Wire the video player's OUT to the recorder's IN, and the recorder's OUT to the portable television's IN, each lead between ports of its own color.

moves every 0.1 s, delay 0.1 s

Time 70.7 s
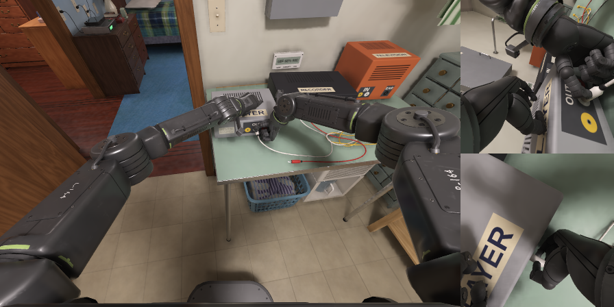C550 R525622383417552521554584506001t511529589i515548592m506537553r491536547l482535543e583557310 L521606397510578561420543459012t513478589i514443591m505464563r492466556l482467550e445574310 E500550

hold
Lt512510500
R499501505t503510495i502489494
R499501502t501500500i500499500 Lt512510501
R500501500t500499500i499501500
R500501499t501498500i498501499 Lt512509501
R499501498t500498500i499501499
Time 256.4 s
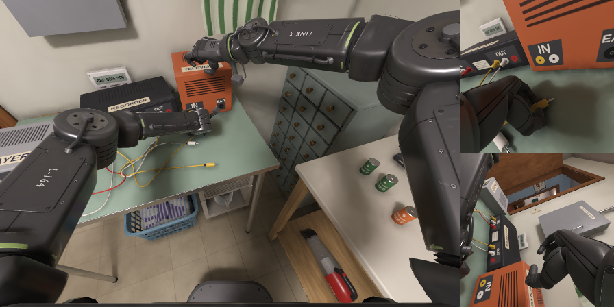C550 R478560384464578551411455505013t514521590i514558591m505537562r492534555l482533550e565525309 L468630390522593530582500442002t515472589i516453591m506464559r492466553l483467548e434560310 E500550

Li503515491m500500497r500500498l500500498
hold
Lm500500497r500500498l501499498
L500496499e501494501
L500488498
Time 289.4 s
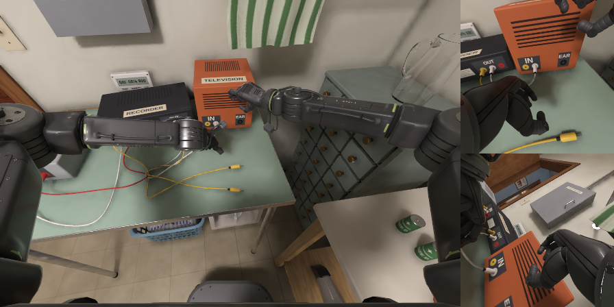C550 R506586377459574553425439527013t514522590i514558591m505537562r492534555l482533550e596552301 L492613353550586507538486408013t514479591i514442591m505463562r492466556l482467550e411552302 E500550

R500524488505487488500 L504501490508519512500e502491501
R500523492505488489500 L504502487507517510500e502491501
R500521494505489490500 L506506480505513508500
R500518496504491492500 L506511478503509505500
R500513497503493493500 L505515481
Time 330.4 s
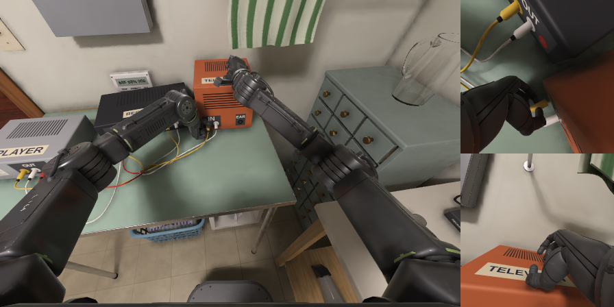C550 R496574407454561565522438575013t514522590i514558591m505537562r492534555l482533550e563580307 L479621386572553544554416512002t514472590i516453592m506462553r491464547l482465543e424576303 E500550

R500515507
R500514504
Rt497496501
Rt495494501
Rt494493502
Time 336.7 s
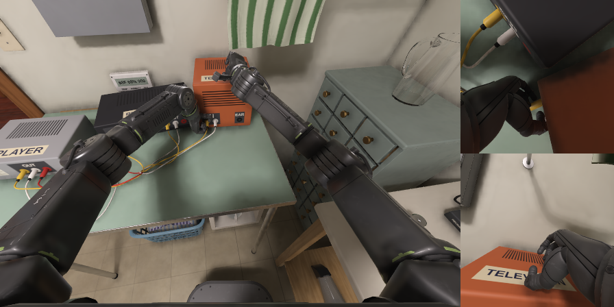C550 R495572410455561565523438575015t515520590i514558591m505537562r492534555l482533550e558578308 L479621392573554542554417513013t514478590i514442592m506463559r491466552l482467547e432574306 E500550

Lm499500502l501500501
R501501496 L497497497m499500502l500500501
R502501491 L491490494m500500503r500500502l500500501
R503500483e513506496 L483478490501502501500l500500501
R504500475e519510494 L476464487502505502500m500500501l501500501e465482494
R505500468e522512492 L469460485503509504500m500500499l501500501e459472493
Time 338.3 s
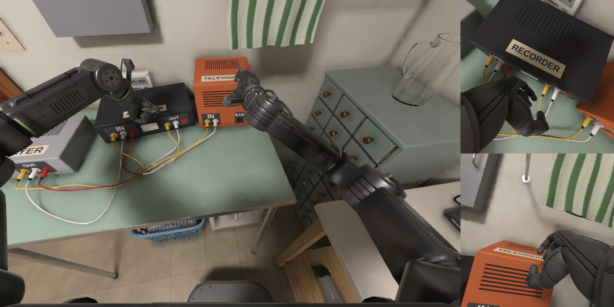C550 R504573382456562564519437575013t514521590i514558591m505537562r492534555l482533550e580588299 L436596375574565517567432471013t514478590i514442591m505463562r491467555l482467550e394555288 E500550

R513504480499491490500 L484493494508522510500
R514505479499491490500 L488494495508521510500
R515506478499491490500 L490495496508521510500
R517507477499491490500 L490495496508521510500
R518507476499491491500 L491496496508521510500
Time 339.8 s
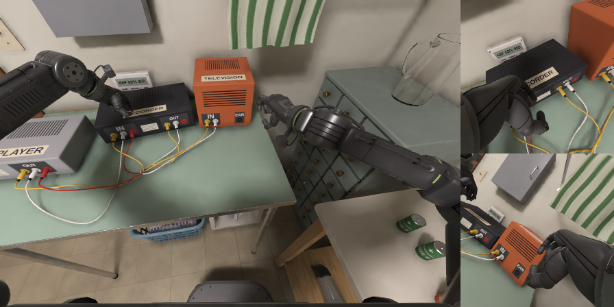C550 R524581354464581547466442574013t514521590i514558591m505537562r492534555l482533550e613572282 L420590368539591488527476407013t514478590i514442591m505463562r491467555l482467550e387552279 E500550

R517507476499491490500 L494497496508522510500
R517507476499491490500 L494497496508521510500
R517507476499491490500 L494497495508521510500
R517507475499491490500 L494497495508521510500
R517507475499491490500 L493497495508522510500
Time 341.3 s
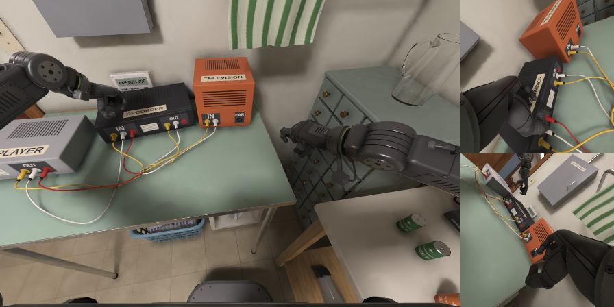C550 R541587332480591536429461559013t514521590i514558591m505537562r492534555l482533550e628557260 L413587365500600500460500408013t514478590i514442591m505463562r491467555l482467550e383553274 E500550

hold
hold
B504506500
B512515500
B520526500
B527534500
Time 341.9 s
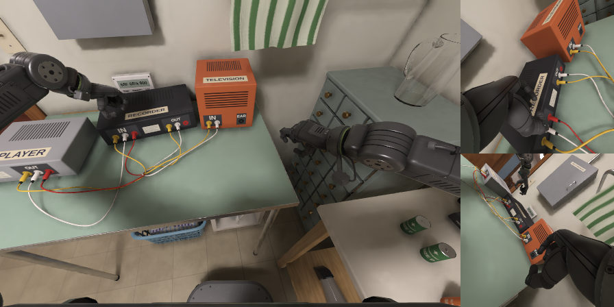C550 R540587332479591537430460559013t514521590i514558591m505537562r492534555l482533550e628557260 L412586366500600500460500408013t514478590i514442591m505463562r491467555l482467550e383553274 E500550

L496503501500500500500 B533542500
R499501500 B536546501
B538549501
B538548500
B536546500
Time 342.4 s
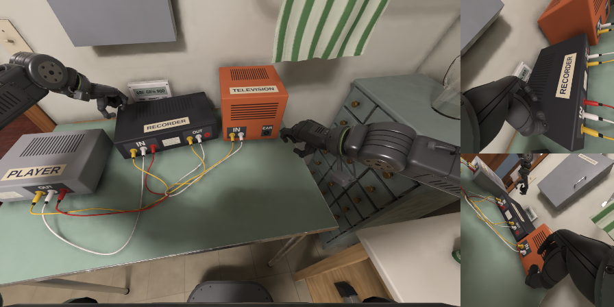C550 R541587332480591536429461559013t514521590i514558591m505537562r492534555l482533550e631557258 L412587365500600500460500408013t514478590i514442591m505463562r491467555l482467550e386553272 E500550

L501500499 B532540500
B526533500
B519524500
B511514501
hold
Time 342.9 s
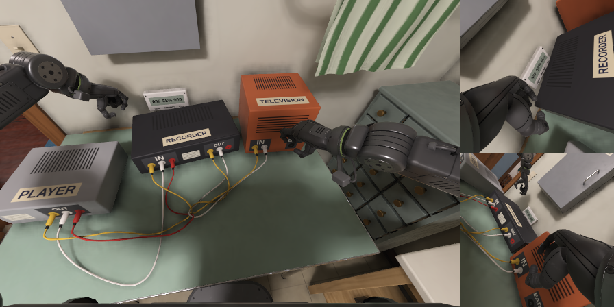C550 R541587332480591536429461559013t514521590i514558591m505537562r492534555l482533550e630557259 L413587365500600500460500408013t514478590i514442591m505463562r491467555l482467550e384553272 E500550

hold
hold
hold
hold
hold
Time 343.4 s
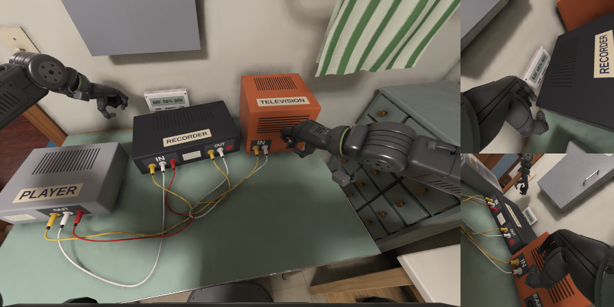C550 R541587332480591536429461559013t514521590i514558591m505537562r492534555l482533550e628557260 L413587365500600500460500408013t514478590i514442591m505463562r491467555l482467550e383553274 E500550

hold
L501502503t500502500i500498500
L500504508t499508500i499493500
L500507515t499513501i499488501
L500509520t499516507i499484507
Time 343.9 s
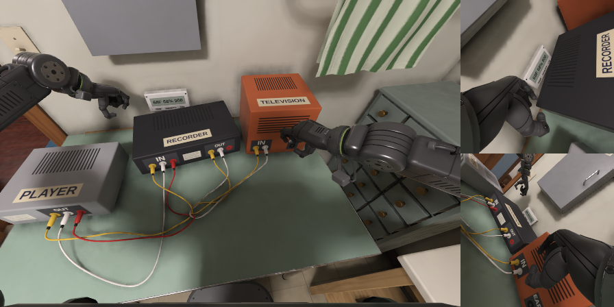C550 R541587332480591537429461559013t514521590i514558591m505537562r492534555l482533550e628557260 L412588367500600500460500408020t513483591i514438592m505463562r491467555l482467550e384553275 E500550

L501511523t499515511i499483513
L500513525t501513512i499488511
L500515525t502507507
L500516525t500502503
L501517521t499501501i501500501
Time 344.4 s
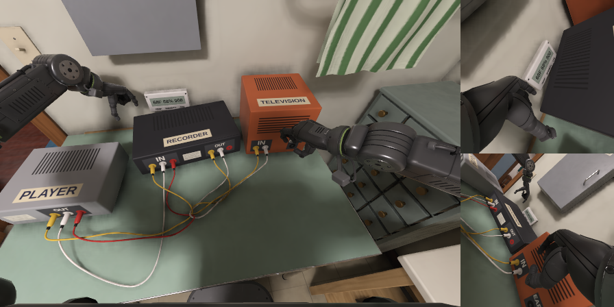C550 R541587332480591536429461559013t514521590i514558591m505537562r492534555l482533550e628557260 L412593377500600499460500408050t514503604i512418605m505463562r491467555l482467550e389555283 E500550

L500518517
L500516511
L500512506
L500508502
L500504500
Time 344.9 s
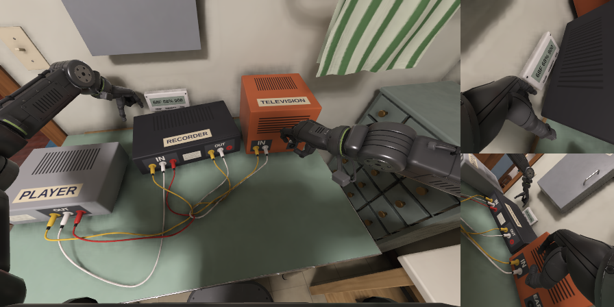C550 R541587332480591536429461559013t514521590i514558591m505537562r492534555l482533550e628557260 L412599383500600500460500408051t513504605i513418606m505463562r491467555l482467550e395558289 E500550

hold
hold
L500504499
L500508498
L500515498
L500519498
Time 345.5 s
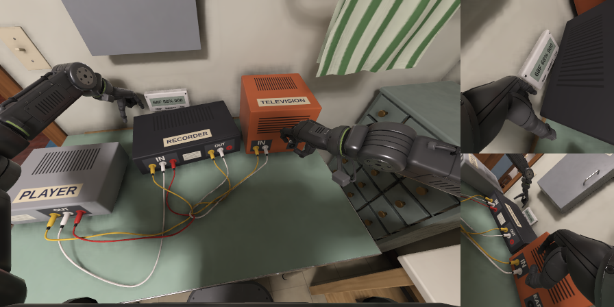C550 R541587332480591536429461559013t514521590i514558591m505537562r492534555l482533550e628557260 L412600383500600500460500408051t513504605i513418606m505463562r491467555l482467550e395559289 E500550

L500522498
L501522498
L501519498
L500515498
L500509498
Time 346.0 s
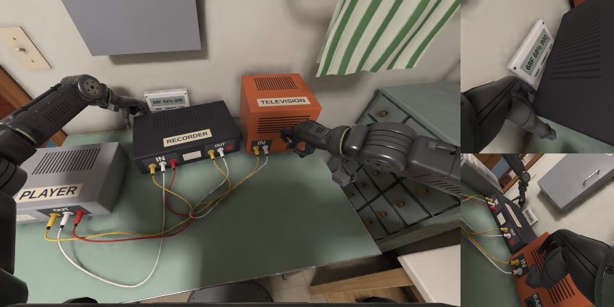C550 R541587332480591536429461559013t514521590i514558591m505537562r492534555l482533550e628557260 L413608383500600500460500408051t513504605i513418606m505463562r491467555l482467550e395562288 E500550

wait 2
Li500501500
hold
L500501499
L500501498i500501499
L500501496500502500500
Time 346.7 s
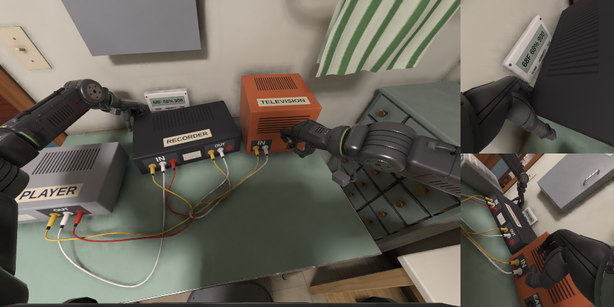C550 R541587332480591536429461559013t514521590i514558591m505537562r492534555l482533550e628557260 L413610382500600500460500408051t513504605i513418605m505463562r491467555l482467550e395563288 E500550

L499501492500503500500
L499500488500505500500e492497492
L499500485500507500500i501501501e490496489
L499500483501508500500i502504502
L499500480501509500500i504509504
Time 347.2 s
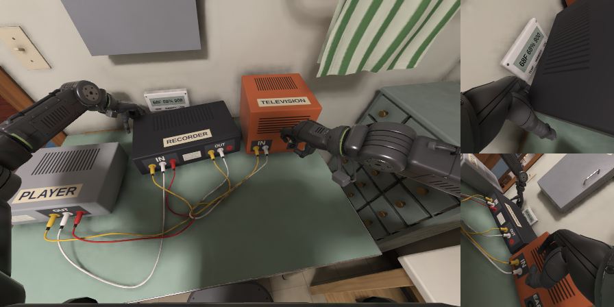C550 R541588332480591536429461559013t514521590i514558591m505537562r492534555l482533550e628557260 L412611379500600500456500410055t513504605i509409601m505463562r491467555l482467550e393563286 E500550

L499501478500510500500i506515506
L500502476500510500500i507521508
L500504475499511501500i507528510
L502504476499511501500i508535512
L502504477499511501500i509541512
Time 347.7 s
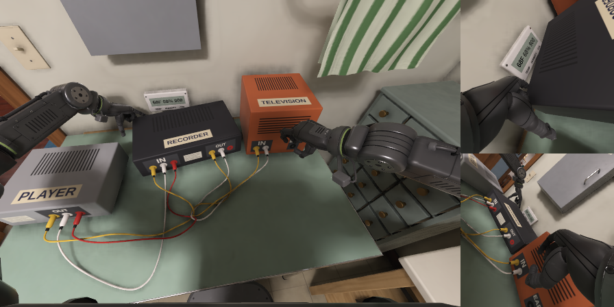C551 R541588331480591536429461559013t514521590i514558591m505537562r492534555l482533550e628557259 L411610374501600501448502414061t513504605i507396595m505463562r491467555l482467550e390562280 E500550

L503505479i509546512
Li510550511
Li510551509
hold
Li510548507
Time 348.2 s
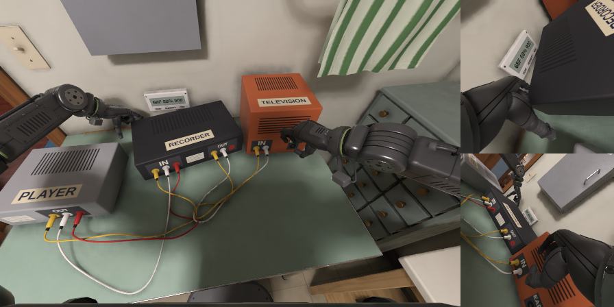C550 R541588331480591536429461559013t514521590i514558591m505537562r492534555l482533550e628557259 L410609371502600502445502417058t513504605i508403599m505463562r491467555l482467550e388562278 E500550

L504506489i510545506
Li510543505
hold
Li511539504
hold
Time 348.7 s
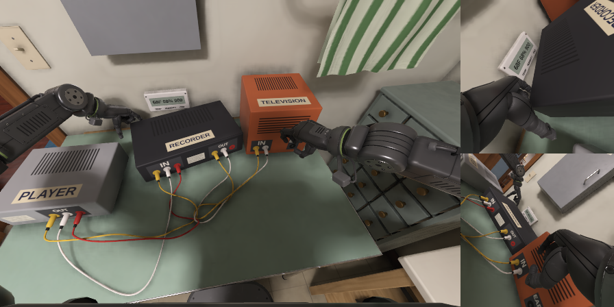C550 R541588332480591536429461559013t514521590i514558591m505537562r492534555l482533550e628557259 L411609371502600502444503417054t513504605i509412603m505463562r491467555l482467550e387562278 E500550

hold
hold
Li510535502
hold
L503508490497504502500
L503507488495505501500
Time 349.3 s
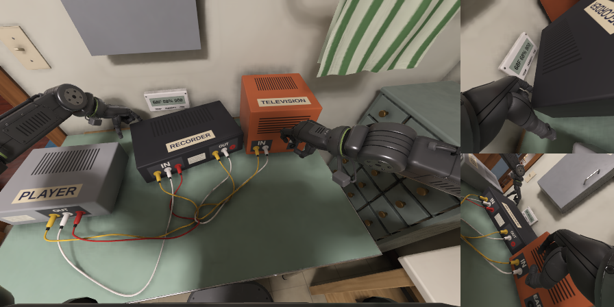C550 R541588332480591536429461559013t514521590i514558591m505537562r492534555l482533550e628557259 L410609371502600502444503417052t513504605i512415604m505463562r491467555l482467550e387562278 E500550

L503507486493505500500
L504506484491505498500i509533502
L504506483490504498500
L504506482490504498500i509533502
L504506483491505499500
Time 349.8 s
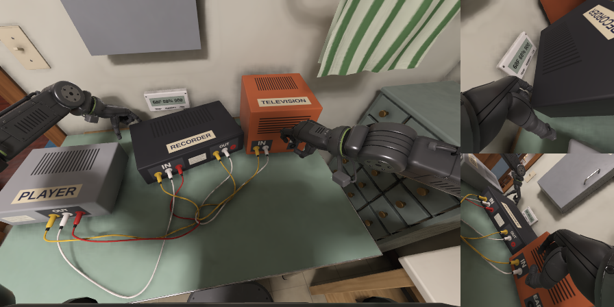C550 R541588332480591536429461559013t514521590i514558591m505537562r492534555l482533550e628557259 L411608369506600495444499417053t513504605i512414604m505463562r491467555l482467550e388562278 E500550

L505506485
L505506487
hold
Li509534502
hold
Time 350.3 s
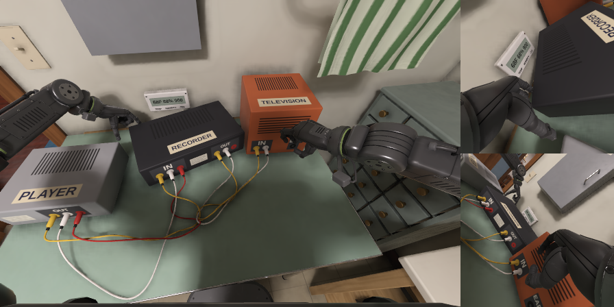C550 R541587332480591536429461559013t514521590i514558591m505537562r492534555l482533550e628557259 L411608367508599490444496418052t513504605i512415604m505463562r491467555l482467550e388562279 E500550

hold
hold
hold
hold
Li506529500
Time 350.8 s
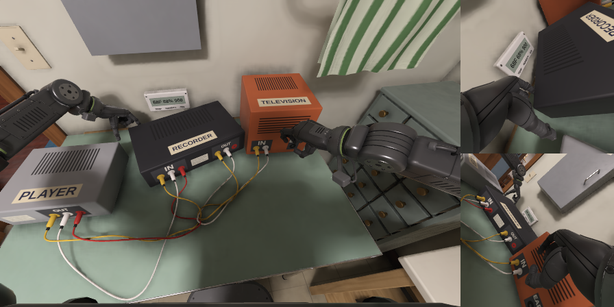C550 R541587332480591536429461559013t514521590i514558591m505537562r492534555l482533550e628557259 L411608367508599490443496418050t513504605i515419606m505463562r491467555l482467550e388562279 E500550

hold
hold
L500506500i506526500
L498506507i505525500
L498504507
L499499504i502518500
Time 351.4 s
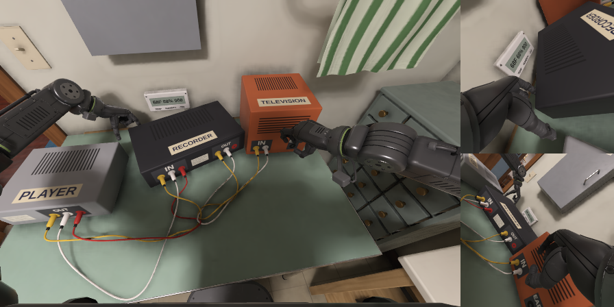C550 R541587332480591536429461559013t514521590i514558591m505537562r492534555l482533550e628557260 L410609369507599489442496418047t513504605i518426607m505463562r491467555l482467550e390562281 E500550

L499490500499502501500i501511500
L499480499i500506500
L499466497i500501500
L499456492i499496500
L497453479502500501500i499492500
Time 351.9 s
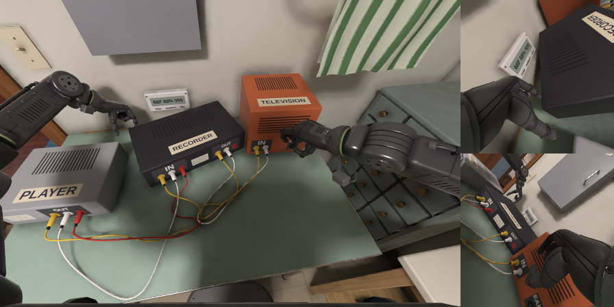C550 R541587332480591536429461559013t514521590i514558591m505537562r492534555l482533550e628557260 L409604370506599488441494420042t513504605i519436608m505463562r491467555l482467550e392561284 E500550

L493458465503500502500i496486498e473482466
L490465453504500503500i496486498e467483452
L489470446505500503500i495490498
L489473442505500502500
L489474442505501502500
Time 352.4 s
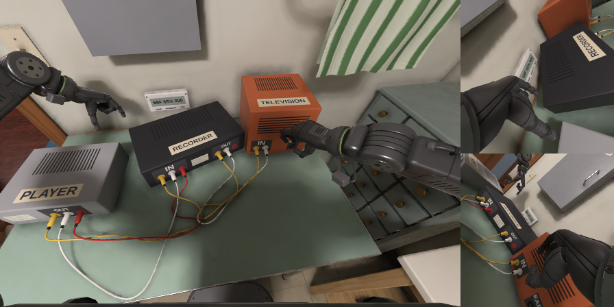C550 R541588332480591536429461559013t514521590i514558591m505537562r492534555l482533550e628557260 L407588358503600492441496419050t513504605i514419606m505463562r491467555l482467550e381554271 E500550

L489476446504501502500
L490479452504501502500
L493484462
L495489472502500501500
L498494483
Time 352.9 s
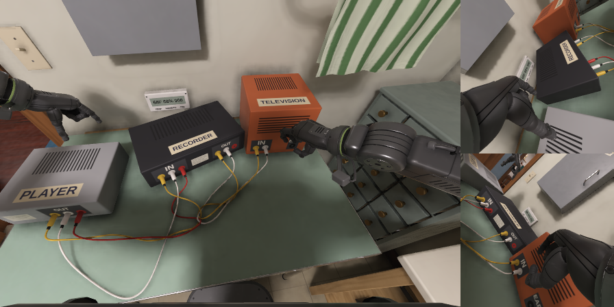C550 R541587332480591536429461559013t514521590i514558591m505537562r492534555l482533550e628557261 L403578337500600499441499420050t513504605i513418606m505463562r491467555l482467550e374550250 E500550

hold
hold
hold
hold
hold
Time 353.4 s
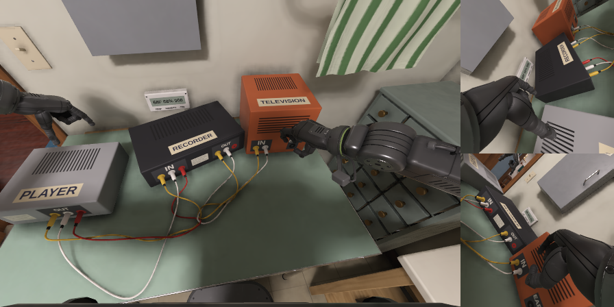C550 R541587332480591536429461559013t514521590i514558591m505537562r492534555l482533550e628557260 L402576333499600500441499419050t513504605i513418606m505463562r491467555l482467550e373549245 E500550

hold
hold
hold
hold
hold
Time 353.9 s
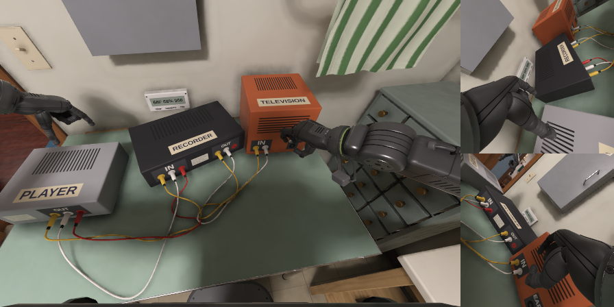C550 R541587332480591536429461559013t514521590i514558591m505537562r492534555l482533550e628557260 L402576333499600500441499419050t513504605i513418606m505463562r491467555l482467550e373549245 E500550

done
